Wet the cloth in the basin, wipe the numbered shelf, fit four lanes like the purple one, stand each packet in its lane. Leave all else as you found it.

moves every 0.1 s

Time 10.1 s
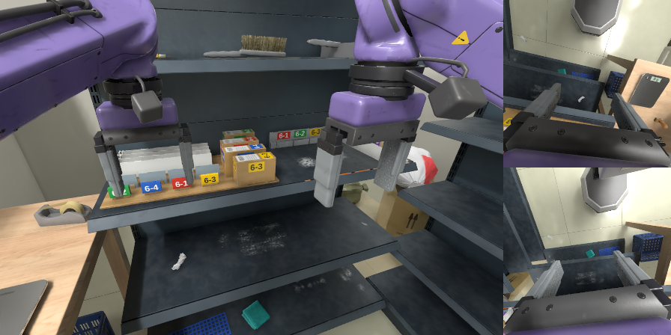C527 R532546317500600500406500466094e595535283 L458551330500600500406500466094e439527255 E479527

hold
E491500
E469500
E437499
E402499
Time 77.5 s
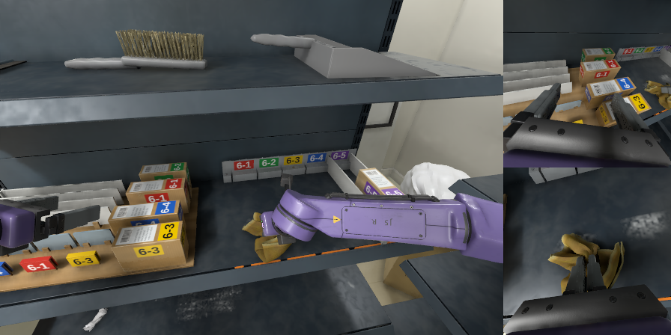C535 R514621353489582557598501517009e596562291 L408584335523552582596500473094e365574214 E500534

R563500522
R563500522
R563500522e533515473
R564500521e531515472
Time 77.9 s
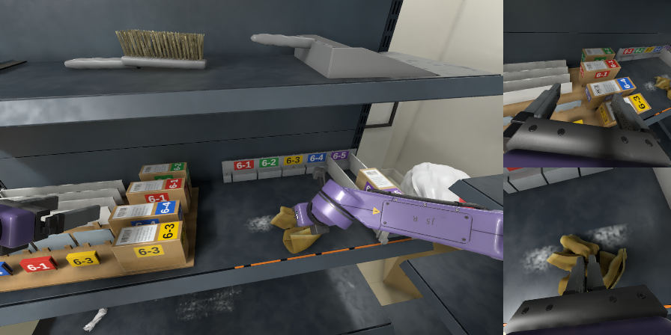C535 R534621360490582557599500517009e608565282 L408584335523552582596500473094e365574214 E500534

R564500519
R563502516
R559501512
R552492507
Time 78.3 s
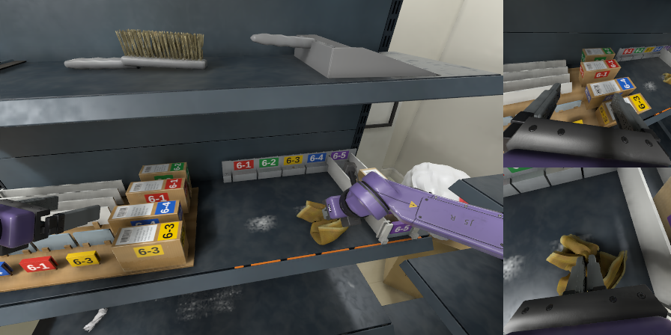C535 R553621365490582557599500517009e616569273 L408584335523552582596500473094e365574214 E500534

R543481502
R527472497
R513469494
R504476495
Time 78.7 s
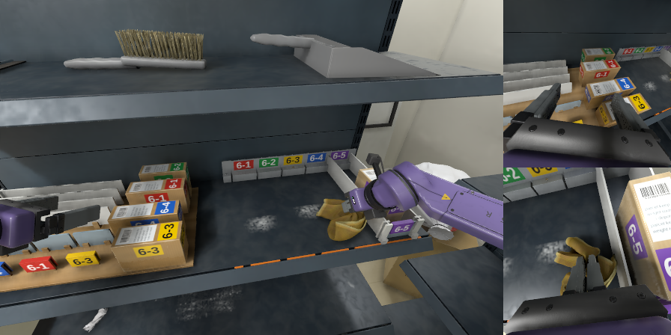C535 R564615365490582557599500517009e620569267 L408584335523552582596500473094e364574214 E500534

R500486497
hold
hold
hold
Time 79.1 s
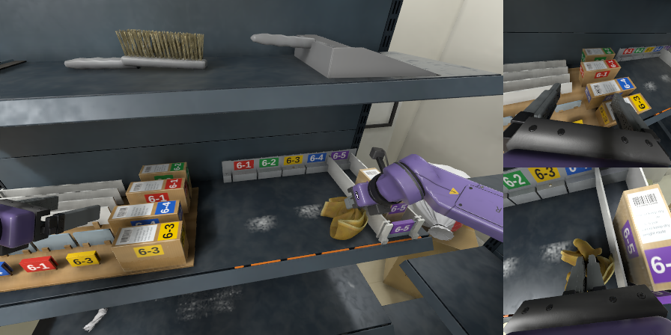C535 R564611365490582557599500517009e620568266 L408584335523552582596500473094e365574214 E500534

hold
hold
R500490500
R500480500
R500471500
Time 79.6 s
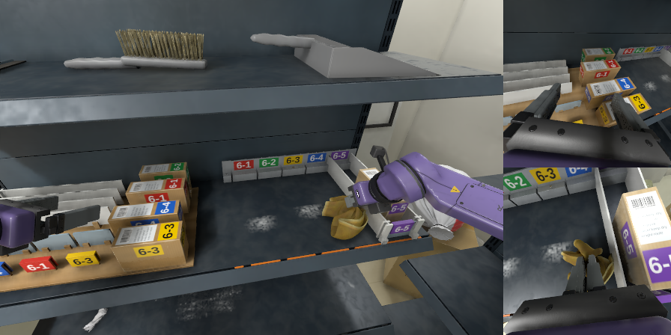C535 R564609365490582557599500517009e620568266 L408584335523552582596500473094e365574214 E500534

R498469498502500500500
R492468494506501501500
R484466488511502502500
R474464479514503502500
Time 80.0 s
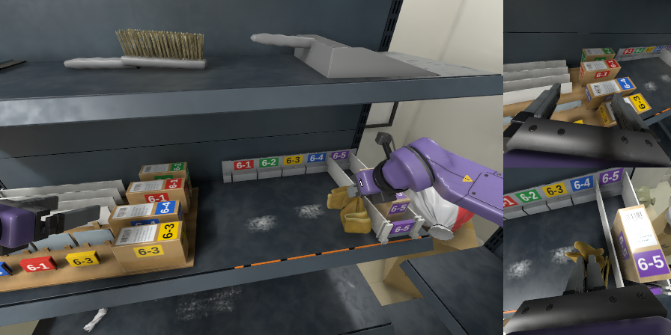C535 R562599363491579561599500516009e620565265 L408584335523552582596500473094e365574214 E500534

R464462471516503502500
R457463466515503502500
R453464463515503502500
R451466462514503502500
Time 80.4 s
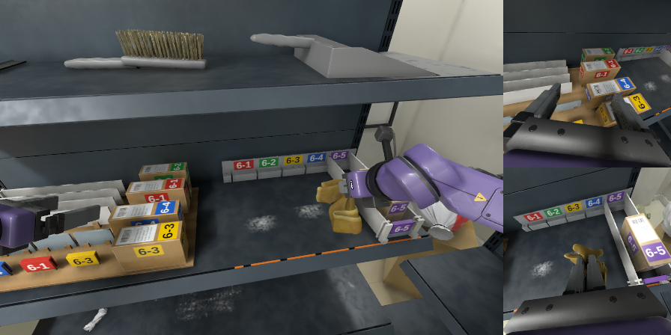C535 R550588354492567573599499512009e621563263 L408584335523552582596500473094e365574214 E500534

R452467461513502501500
R454468461513502502500
R457470462512502502500
R465476467510501502500
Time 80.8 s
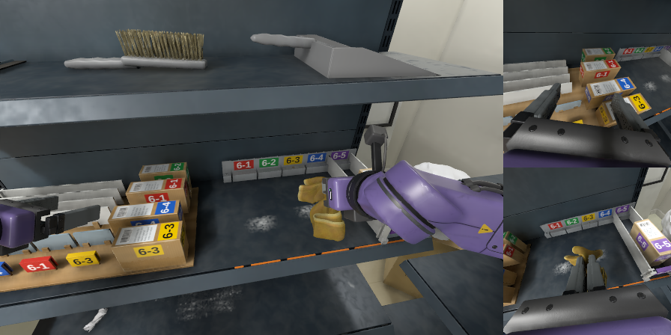C535 R536577342493556583600500509009e617555265 L408584335523552582596500473094e365574214 E500534

R474483474508501501500e488485508
R485490484
hold
hold
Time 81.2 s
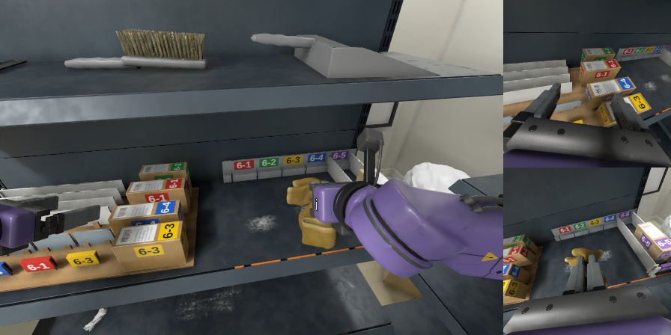C535 R529573335493550586600500508009e614551267 L408584335523552582596500473094e365574214 E500534

hold
hold
hold
hold
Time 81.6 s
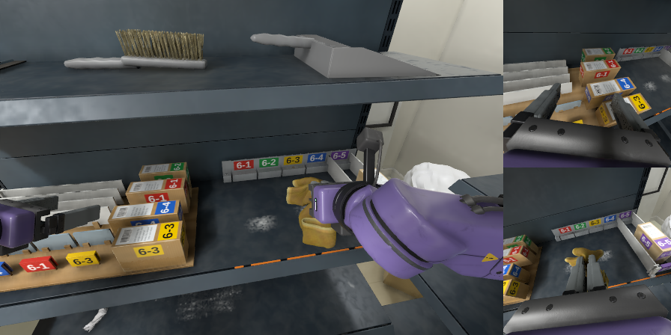C535 R529573335493550586600500508009e614551267 L408584335523552582596500473094e365574214 E500534

hold
R500500500
hold
hold
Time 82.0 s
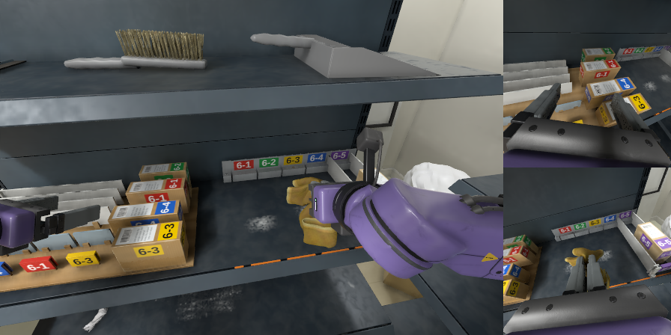C535 R529573335493550586600500508009e614551267 L408584335523552582596500473094e365574214 E500534

hold
hold
hold
hold
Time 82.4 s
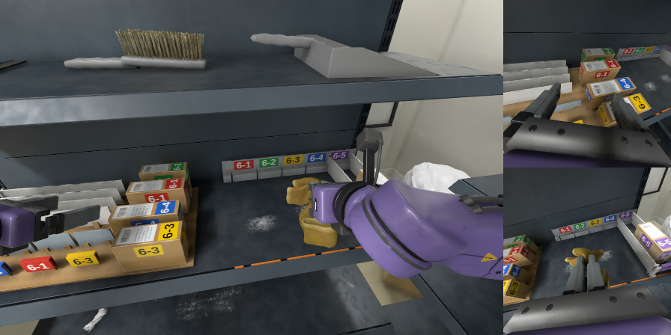C535 R529573335493550586600500508009e614551267 L408584335523552582596500473094e365574214 E500534

hold
hold
hold
hold
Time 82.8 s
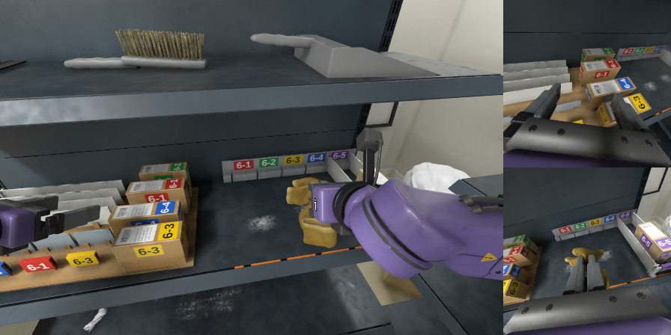C535 R529573335493550586600500508009e614551267 L408584335523552582596500473094e365574214 E500534

hold
R497508508497500500500
R494518517493500499500
R490533529487499499500
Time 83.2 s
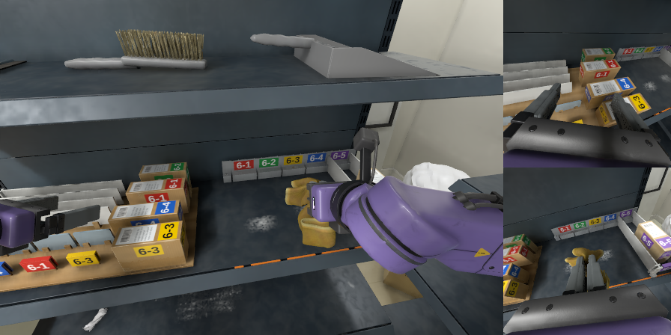C535 R528575337493552585600500508009e613551269 L408584335523552583596500473094e364574214 E500534

R487545537483498498500
R486554542480496498500
R486558543480495498500
R487560542480495498500
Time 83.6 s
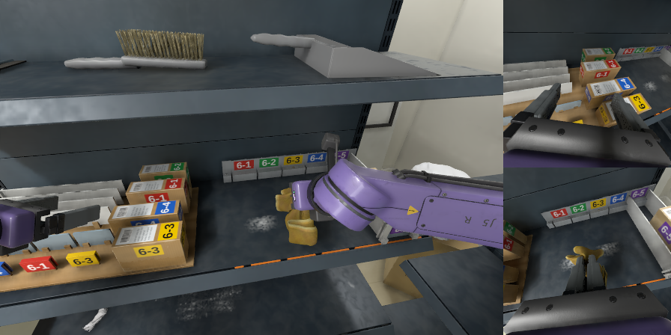C535 R524590349492568573599499511009e607554278 L408584335523552582596500473094e365574214 E500534

R489559540481495498500
R491552535484495498500
R493543529488496499500
R495534524
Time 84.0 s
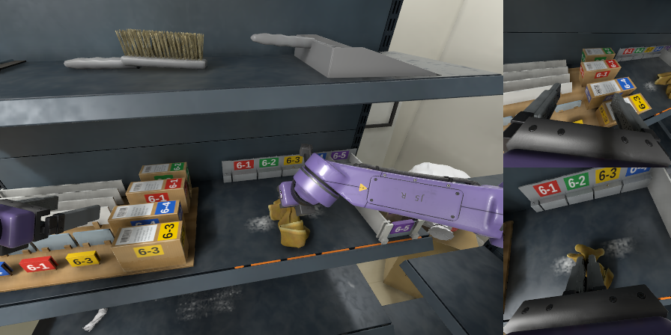C535 R521607361491581558599500516009e599559287 L408584335523552582596500473094e365574213 E500534

R496528521
R496525520500499500500
R497524519
R497523518
